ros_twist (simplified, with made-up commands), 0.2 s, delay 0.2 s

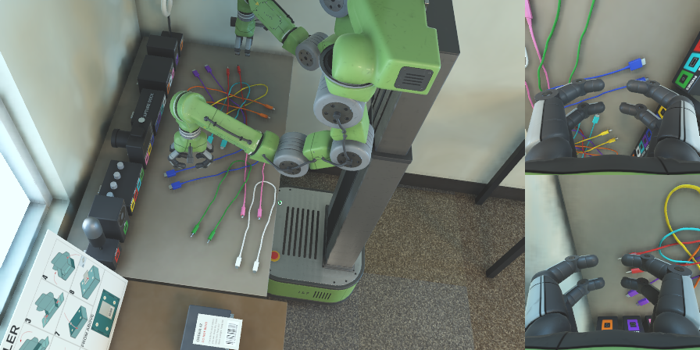R 369 -406 73, 0 0 -100, 0 100 0, 29, tips 18 -25 131, 18 19 130, -18 19 130, -18 -19 130. L 451 150 101, 0 0 -100, 99 16 0, 27, tips 18 25 131, 18 -18 131, -18 -18 131, -18 18 131. Base. Camera 230 1005 1337, 0 -57 -82, -99 -12 8

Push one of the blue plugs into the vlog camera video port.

right_twist: {linear: {x: 0.000, y: 0.000, z: 0.000}, angular: {x: 0.00, y: 0.00, z: 0.00}}
right_gripper: {position: 0.011}
right_thumb: {thumb_x: 0.000, thumb_y: 0.009, thumb_z: -0.007}
right_index: {index_x: 0.000, index_y: -0.027, index_z: -0.013}
right_middle: {middle_x: 0.000, middle_y: -0.027, middle_z: -0.013}
right_ring: {ring_x: 0.000, ring_y: 0.027, ring_z: -0.013}
left_twist: {linear: {x: -0.001, y: 0.009, z: 0.001}, angular: {x: 0.00, y: 0.00, z: 1.11}}
left_gripper: {position: 0.018}
left_thumb: {thumb_x: 0.000, thumb_y: 0.000, thumb_z: 0.000}
left_index: {index_x: 0.000, index_y: 0.010, index_z: -0.003}
left_middle: {middle_x: 0.000, middle_y: 0.010, middle_z: -0.003}
left_ring: {ring_x: 0.000, ring_y: -0.010, ring_z: -0.004}
cmd_vel: {linear: {x: 0.000, y: 0.000}, angular: {z: 0.00}}
